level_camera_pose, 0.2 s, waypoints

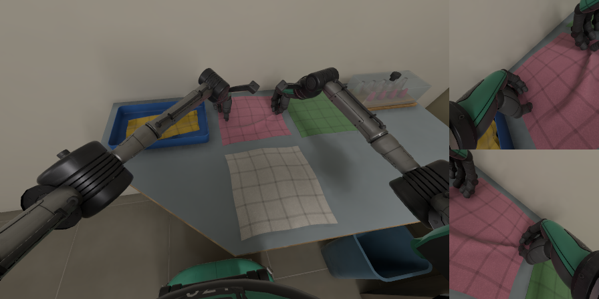R 207 456 534, -8 100 -1, -24 -1 97, 6, tips 16 42 121, 21 59 124, 5 65 124, -12 62 122, -28 64 109. L 17 456 514, 10 100 1, -5 1 -100, 28, tips 15 -26 124, 21 -67 125, 5 -70 125, -13 -68 122, -28 -69 110. Base. Head -9 46. Camera 471, 1 80 61, 100 -2 0
R552614384492600499476499597006t500500500i500500500m500500500r500500500l500500500 L504614379510600501495501400028t500500500i500500500m500500500r500500500l500500500 B500500500 E500500

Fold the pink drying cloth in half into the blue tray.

R552615385492600499477499597000t500504499i500496499m500494499r500496500l500496500 L504615380509600500495501400018t499495500i500505501m499506501r500505500l500504500 E499500
